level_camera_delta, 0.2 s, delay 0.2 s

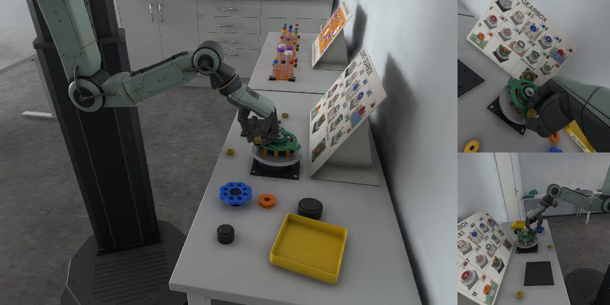R 72 495 843, 0 100 0, 99 0 -14, 16, tips 19 39 148, 31 75 150, 7 74 150, -13 51 68. Base. Camera 603, -1 54 84, 100 2 0

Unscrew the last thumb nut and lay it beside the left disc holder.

R500500501500514500503t500498499i500502500m500502500r500499501 B500500500
